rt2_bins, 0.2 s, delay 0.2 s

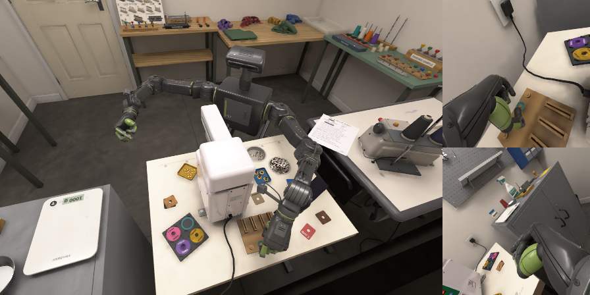R 584 -285 907, 34 92 -18, 94 -35 0, 0, tips 21 44 80, 17 48 125, 6 44 74, -10 40 66, -22 39 60. L 691 353 796, 4 -17 -98, -99 -11 -2, 16, tips 17 -25 106, 17 -69 107, 6 -43 74, -10 -40 66, -22 -39 60. Base. Camera 970 300 1515, -62 -27 -73, -44 90 4

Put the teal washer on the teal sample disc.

0 128 128 128 128 128 128 255 128 128 128 128 128 128 128 128 128 128 128 128 128 128 128 128 128 121 128 128 128 214 128 128 128 128 128 128 128 128 128 128 128 128 128 128 128 128 128 128
